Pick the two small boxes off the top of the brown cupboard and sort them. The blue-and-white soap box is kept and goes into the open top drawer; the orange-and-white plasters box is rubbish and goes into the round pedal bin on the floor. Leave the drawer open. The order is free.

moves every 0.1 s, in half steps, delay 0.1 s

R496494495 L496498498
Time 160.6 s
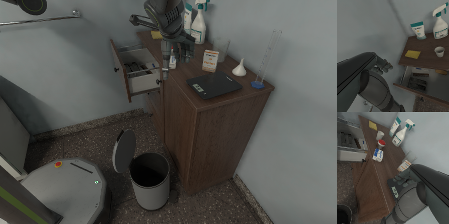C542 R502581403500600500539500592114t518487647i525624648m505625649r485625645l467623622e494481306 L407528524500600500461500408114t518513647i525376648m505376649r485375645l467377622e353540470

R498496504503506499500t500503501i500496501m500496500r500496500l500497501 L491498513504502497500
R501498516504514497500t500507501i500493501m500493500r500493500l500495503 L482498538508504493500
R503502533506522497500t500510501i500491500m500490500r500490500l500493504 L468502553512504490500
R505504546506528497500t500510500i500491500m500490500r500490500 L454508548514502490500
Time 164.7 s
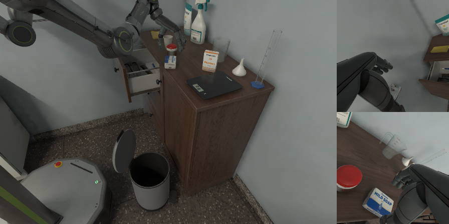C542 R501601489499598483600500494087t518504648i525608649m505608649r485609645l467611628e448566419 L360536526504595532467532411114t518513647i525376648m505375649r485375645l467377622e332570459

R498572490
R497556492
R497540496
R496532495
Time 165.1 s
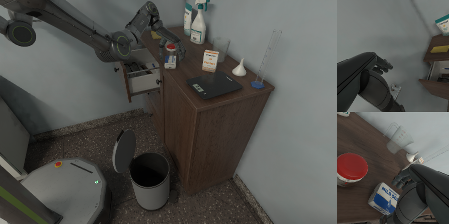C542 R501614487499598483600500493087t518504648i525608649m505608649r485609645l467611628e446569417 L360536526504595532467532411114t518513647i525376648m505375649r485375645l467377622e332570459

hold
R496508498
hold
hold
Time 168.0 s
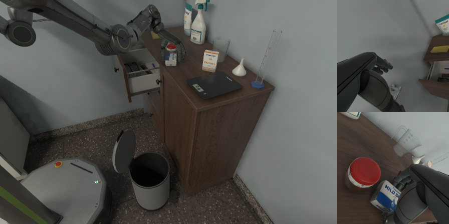C542 R503617494499598483600500497070t518512648i525599649m505600649r485600645l467598630e445565422 L360536526504595532467532411114t518513647i525376648m505375649r485375645l467377622e332570459

Rt500499500i500495500m500495500r500495500l500496500
Rt500499500i500495500m500495500r500495500l500496500
Ri500495500m500495500r500495500l500496500
Ri500495500m500495500r500495500l500496500
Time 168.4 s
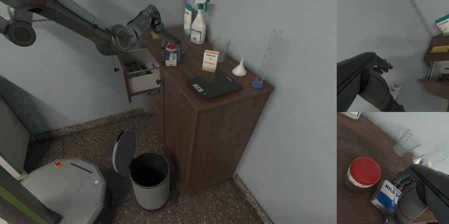C542 R503617494499598483600500497063t518512648i525593649m505593649r485594645l467593630e445565422 L360536526504595532467532411114t518513647i525376648m505375649r485375645l467377622e332570459

Ri500495500m500495500r500495500l500496500
Ri500495500m500495500r500495500l500496500
Rt500503500i501500500m500499500r500495500
Rt500514499i500497499m500499499r500496500
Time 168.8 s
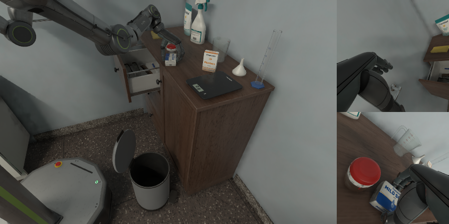C542 R503617494499598483600500497060t518510648i525588649m505588649r485588645l467588630e445565422 L360536526504595532467532411114t518513647i525376648m505375649r485375645l467377622e332570459

Rt501525497i500492498m500497498
Rt501530495i499486497m500494498r500496499
Rt501528496m500493498r500495499
R496488498t500528495i499483497m500491498l500497500
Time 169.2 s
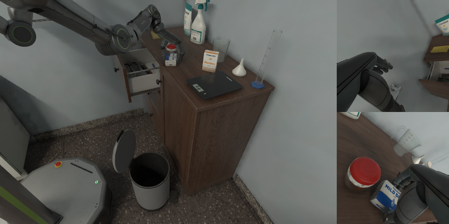C542 R503617494499598483600500497056t519515648i525589649m505589649r485588645l467587630e445565422 L360536526504595532467532411114t518513647i525376648m505375649r485375645l467377622e332570459

R496474498
R497454496
R497436492i500484497
R497424489
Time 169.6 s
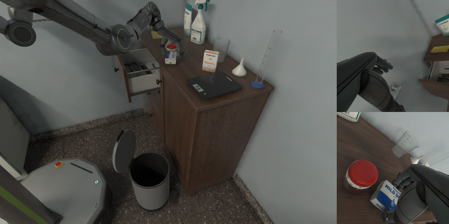C542 R503613494499599483600500497056t519515648i524588649m504588649r485587645l467584630e446565422 L360536526504595532467532411114t518513647i525376648m505375649r485375645l467377622e332570459

R498420487
R498432487
hold
Rt499529495r501495499
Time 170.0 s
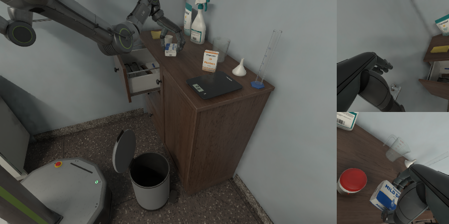C542 R503601492500599483600500497056t519515648i525588649m504588649r485587645l467584630e448564421 L360536526504595532467532411114t518513647i525376648m505375649r485375645l467377622e332570459

R498494499
hold
hold
R472498490499498502500
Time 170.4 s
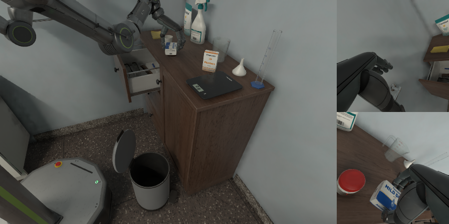C542 R503600492499598483600500497056t519515648i525588649m504588649r485587645l467584630e449563421 L360536526504595532467532411114t518513647i525376648m505375649r485375645l467377622e332570459

R444502482501494503500
R411508489501490507500
R392510509500488509500 L496498498
R383514543500488513500t498529495
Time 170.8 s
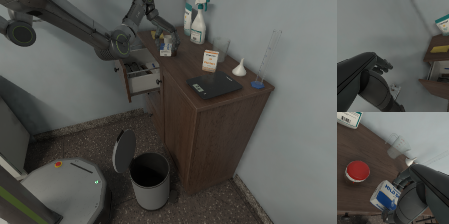C542 R493601490498599483600502500056t519515648i525588649m504588649r485587645l467584630e445568419 L360536526504595532467532411114t518513647i525376648m505375649r485375645l467377622e332570459

R387514570499488515500
R402512593497490519500
R414510604496492521500
R423508604496494521500
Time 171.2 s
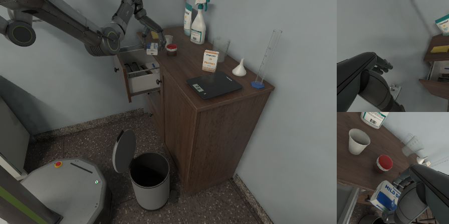C542 R475604503490598481599511507056t518515648i525588649m504588649r485588645l467584630e434567426 L360536526504595532467532411114t518513647i525376648m505375649r485375645l467377622e332570459

R427508597498496521500
R421512587500496518500
R408516581502496517500
R403520569502494513500
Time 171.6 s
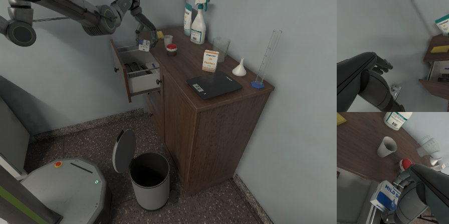C542 R462607519479595479597523509056t517515648i525588649m504588649r485588645l467584630e430553441 L360536526504595532467532411114t518513647i525376648m505375649r485375645l467377622e332570459

R408520556504494509500
R431516536
hold
R487500502
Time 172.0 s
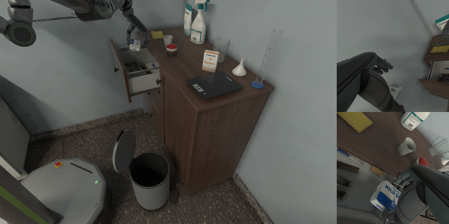C542 R447611529475594479595528512056t517515648i525588649m504588649r485588645l467584630e422542451 L360536526504595532467532411114t518513647i525376648m505375649r485375645l467377622e332570459

hold
R498496495502500501500
hold
hold
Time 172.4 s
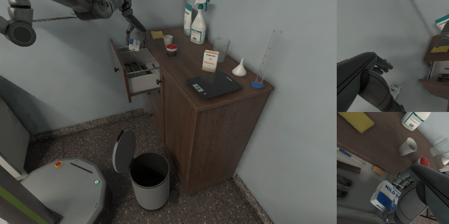C542 R447611530474595480595528513056t517515648i525588649m504588649r485588645l467584630e421541451 L360536526504595532467532411114t518513647i525376648m505375649r485375645l467377622e332570459

hold
R498500495 L499504497
R500510496e501498507 L499512497e497514501
R498522495e501512507 L499524497e499526502
R498534495e501526507 L499536497e497538505
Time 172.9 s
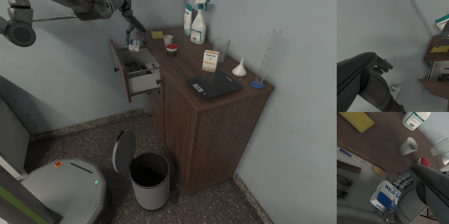C542 R447612530474595480595528513056t517515648i525588649m504588649r485588645l467584630e421541451 L360537526504595532467532411114t518513647i525376648m505375649r485375645l467377622e332571459

R497542496e500530509 L498546499e496548503
R499552497e499532511 L498554499e497556496
R497556496e499534511 L497558496e497558494
R498556495e500536509 L497558496e498558495
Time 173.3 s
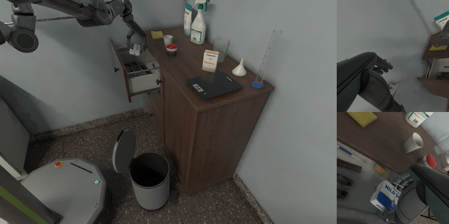C542 R447619530474594480595529513056t517515648i525588649m504588649r485588645l467584630e421548451 L360545526504595532467532411114t518513647i525376648m505375649r485375645l467377622e332578458

R498550495e501538507 L499554497e496554498
R498546495e501538507 L499548497e498550504
R498546495e501538507 L499546497e497550505
R498548495e501538507 L499548497e498552504
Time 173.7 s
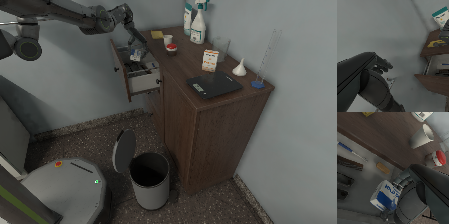C542 R447629530474595480595529513056t517515648i525588649m504588649r485588645l467584630e421557452 L360554526504595532467532411114t518513647i525376648m505375649r485375645l467377622e332588457

R498546495e501538507 L499548497e498552504
R498544495e501540507 L499548497e497550505
R498546495e501538507 L499550497e496552503
R498548495e501538507 L498550499e496552503
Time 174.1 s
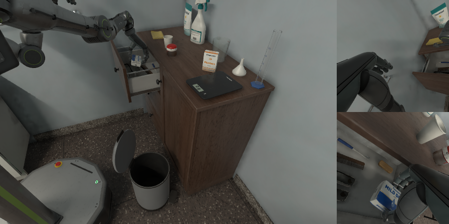C542 R447638530474595480595528513056t517515648i525588649m504588649r485588645l467584630e421565452 L360563526504595532467532411114t518513647i525376648m505375649r485375645l467377622e332596457

R498546495e501538507 L498548499e496552503
R498544495e501538507 L498546499e497550505
R498542495e501538507 L499544497e497548505
R498546495e501536507 L497548496e497550501
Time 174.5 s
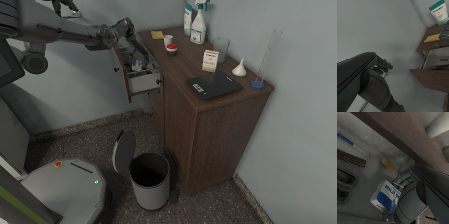C542 R447646530474595480595528513056t517515648i525588649m504588649r485588645l467584630e421574452 L360572526504594532467532411114t518513647i525376648m505375649r485375645l467377622e331605457

R500546496e501536507 L499548497e497550501
R500544496e501538507 L499546497e498550504
R498544495e501540507 L499546497e497550505
R497544496t500529495m501492499r500494498e501540507 L499546497e497550505
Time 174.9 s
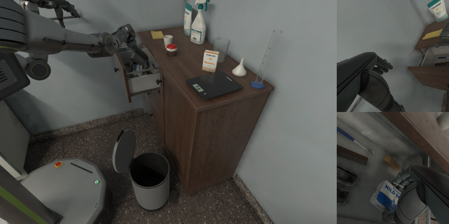C542 R447655530474595480595528513056t517515648i525588649m504588649r485588645l467584630e421582452 L360580526504595532467532411114t518513647i525376648m505375649r485375645l467377622e332613457

R498548495e501540507 L498550499e496552503
R497548496e501538507 L498550499e497552501
R498546495e501538507 L498550499e496552503
R498544495e501538507 L499548497e498550504
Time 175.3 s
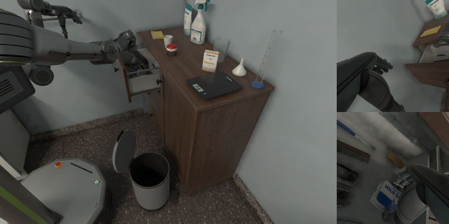C542 R447663530474595480595529513056t518515648i525588649m505588649r485588644l467584630e421591452 L360589526504595532467532411114t518513647i525376648m505375649r485375645l467377622e332622458

R498544495e501540507 L499548497e498550504
R498544495e502542505 L499544497e499548506
R500536496e503544504 L499538497e500544513
R499526497e503536504 L498526499e499534515
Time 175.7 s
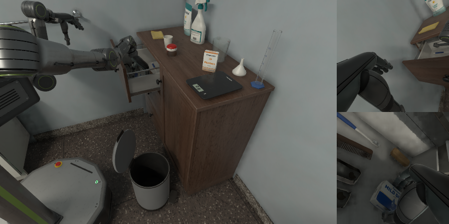C542 R447672530474594480595529513056t518515648i525588649m505588649r485588644l467584630e421599452 L360597526504595532467532411114t518513647i525376648m505375649r485375645l467377622e332631458

R499512497e502518505 L496514498e499522511
hold
R498498495 L497500496
L499500497
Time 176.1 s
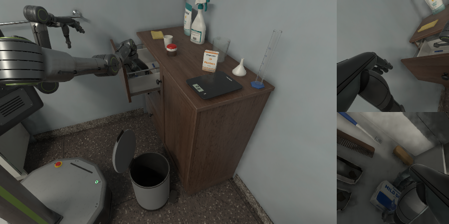C542 R447675530474595480595528513056t518515648i525588649m505588649r485588644l467584630e421605451 L360601526504594533467532411114t518513647i525376648m505375649r485375645l467377622e332635460

hold
hold
hold
Rt500520498i500489499m500494499r500497499
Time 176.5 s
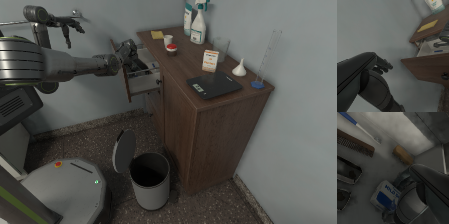C542 R447676530474594480595529513056t518515648i525588649m505588649r485588644l467584630e421605451 L360601526504595532467532411114t518513647i525376648m505375649r485375645l467377622e332635459

Rt500506500i500497500m500498500r500499500
Rt500499500i500500499m500501500r500501500
Ri500501500l500501500
Ri500501500m500501500r500501500l500502500
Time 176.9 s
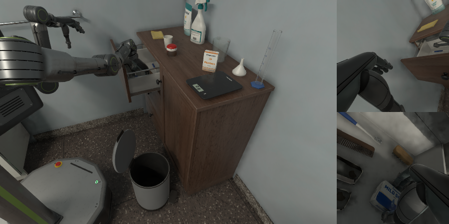C542 R447676530474595480595528513059t518513648i525589649m505589650r485588645l467584630e421605451 L360601526504595532467532411114t518513647i525376648m505375649r485375645l467377622e332635459

Rt500500499i500501500m500501500r500501500
Rt500498500i500503500m500503500r500503500l500504500
Rt500495500i500509499m500510499r500509500l500509500
Rt500492500i500511499m500512499r500512500l501512500
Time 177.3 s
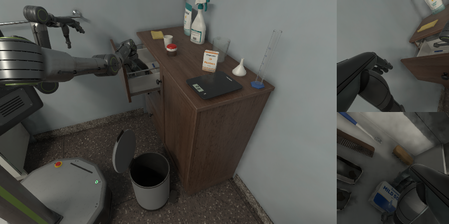C542 R447676530474595480595528513063t518511647i525592649m505591650r485590645l467587630e421605451 L360601526504595532467532411114t518513647i525376648m505375649r485375645l467377622e332635459

Rt500496500i500508500m500508500l500514500
Rt500501500m500503500
Rt500504500l500505499
R499492497
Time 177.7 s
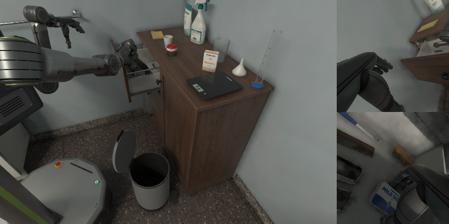C542 R447676530474595480595528513079t518506648i525603649m505602649r485602645l467604630e421605451 L360601526504595532467532411114t518513647i525376648m505375649r485375645l467377622e332635459

R503474499502500501500
R504450505504498502500
R502422513512496504500
R496402521519492507500
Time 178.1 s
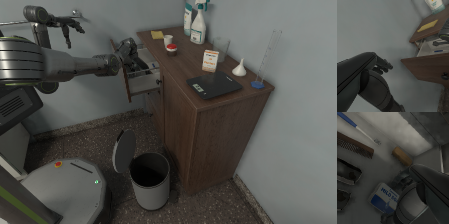C542 R447672530474595480595529513076t518509648i525603649m505602649r485602645l467605630e422606451 L360601526504595532467532411114t518513647i525376648m505375649r485375645l467377622e332635459

R487394525528488512500
R479396523533484515500
R474402520535482519500
R473404513535480520500
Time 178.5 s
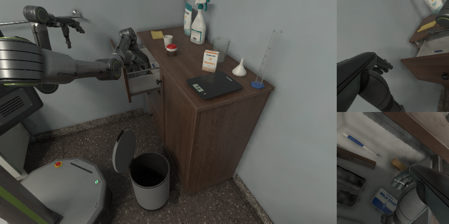C542 R446656535470595492592531523076t518509648i525603649m505602649r485602645l467605630e425610448 L360601526504595532467532411114t518513647i525376648m505375649r485375645l467377622e332635459

R473400504534478522500
R476396494532476526500
R482388482529474526500
R494384472525472526500
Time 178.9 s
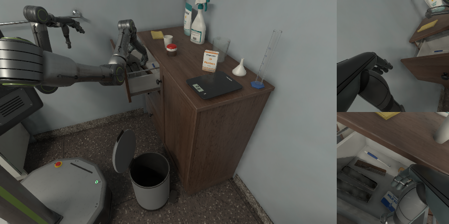C542 R441639537459591507585535540076t518509648i525603649m505602649r485602645l467605630e429614443 L360601526504595532467532411114t518513647i525376648m505375649r485375645l467377622e331635459

R508390463517470523500
R518404462513472518500
R517436473
R508466484
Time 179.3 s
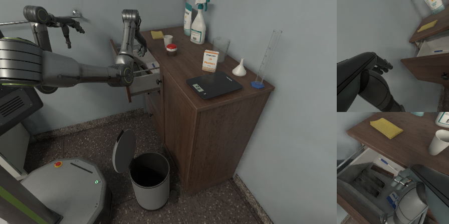C542 R441621532447584510572539558076t518509648i525603649m505602649r485602645l467605630e441612440 L360601526504595532467532411114t518513647i525376648m505375649r485375645l467377622e331635459

hold
R498496499
hold
hold
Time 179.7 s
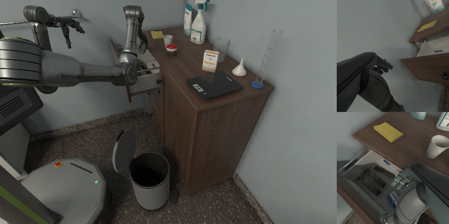C542 R442617531444583509569540561076t518509648i525603649m505602649r485602645l467605630e445611439 L360601526504595532467532411114t518513647i525376648m505375649r485375645l467377622e331635459

hold
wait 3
R513478493503496499500t500504500i500498500m500498500r501498500l500496500
R527456487505494498500t500507500i500494500m500494500r501494500l500493500
R550430479507490495500t500510500i500491500m500491500r500491500l500494500
